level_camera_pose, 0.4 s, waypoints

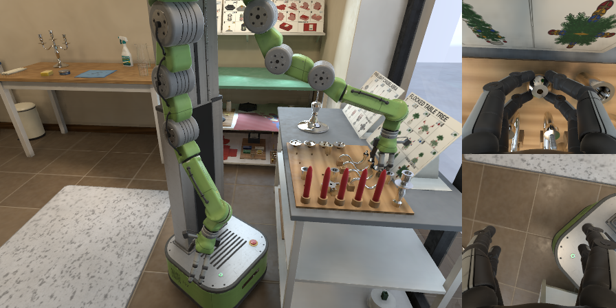R -142 877 710, -38 92 -13, -14 8 99, 126, tips 18 -74 147, 18 74 147, -18 74 147, -18 -74 147. L 615 627 984, 0 100 0, -9 0 -100, 14, tips 19 16 146, 18 -14 145, -18 -16 146, -18 15 145. Base. Camera 1379, 0 49 87, 100 1 0
R465719427462592487486508599126t500500500i500500500m500500500r500500500 L654657496500600500491500400014t500500500i500500500m500500500r500500500 B500500500

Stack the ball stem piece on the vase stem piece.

L655639501500600501491501400000t499487494i500517493m500521491r500482493
